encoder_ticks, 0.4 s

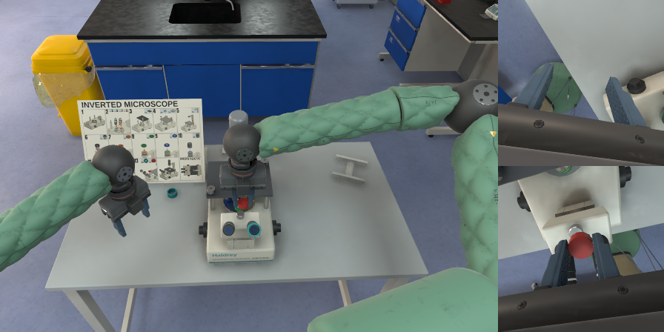R joints 117 12 -99 110 -67 79 95, 564 177 228, 0 -1 -100, -2 -100 1, 29. L joints -23 98 36 129 103 -95 94, 528 462 204, 0 0 -100, 76 -65 0, 67. Torso joints 579. Camera -24 206 950, 71 -5 -71, -6 -100 2
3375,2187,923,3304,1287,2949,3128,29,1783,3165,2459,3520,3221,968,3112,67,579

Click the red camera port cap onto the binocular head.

3370,2177,913,3306,1278,2932,3131,17,1783,3165,2460,3521,3221,968,3113,67,579
